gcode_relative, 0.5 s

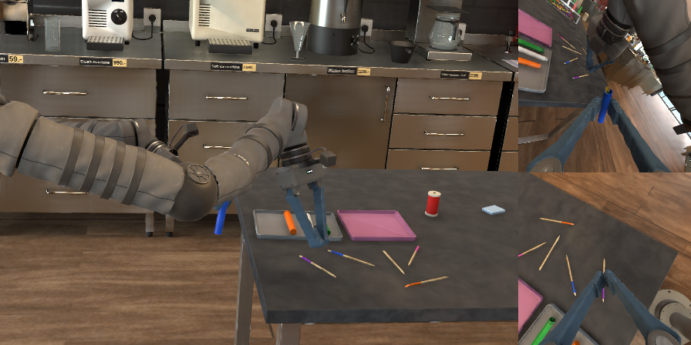R 673 -382 62, 7 -44 -89, -98 -20 2, 0. L 534 -232 117, 33 -89 -32, -71 -45 53, 14. Camera -271 -1370 699, 58 74 -35, 80 -60 7

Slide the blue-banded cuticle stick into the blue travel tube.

T1 G91 G1 X2.7 Y-0.9 Z-12.8 A-0.9 B-0.6 C-4.2 S0.0
T2 G91 G1 X-1.0 Y4.9 Z0.7 A0.0 B0.0 C0.0 S0.2
